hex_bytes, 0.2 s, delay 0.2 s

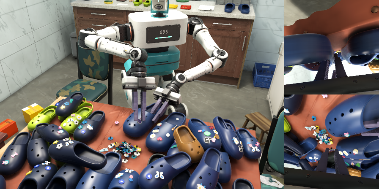R -12 618 830, 2 81 -59, 93 20 30, 19. L 43 694 925, -54 36 -76, 82 0 -58, 18. Camera 732, 0 52 85, 100 0 0

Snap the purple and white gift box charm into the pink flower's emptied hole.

8F88FD79384F893852DE58008027FF7FF800800DC7
